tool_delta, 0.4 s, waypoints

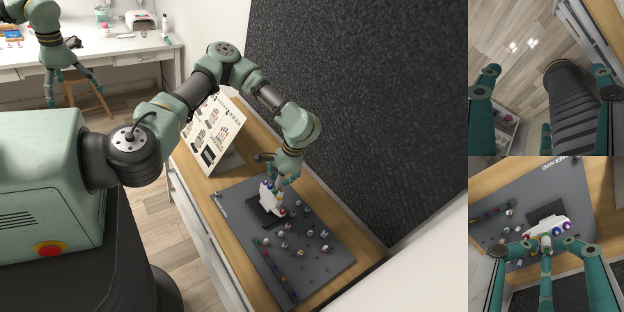R 210 625 505, -1 100 2, 39 -2 92, 27, tips 0 -22 145, 19 11 145, -18 10 145. L -468 484 709, 0 100 0, 96 0 27, 142, tips 0 82 147, 71 -41 147, -71 -41 147. Base. Camera 820, 8 71 70, 99 -11 0

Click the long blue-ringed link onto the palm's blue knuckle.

R444500461501499502515t500493502i505503501m494504501 L500499500500500500500 B500500500
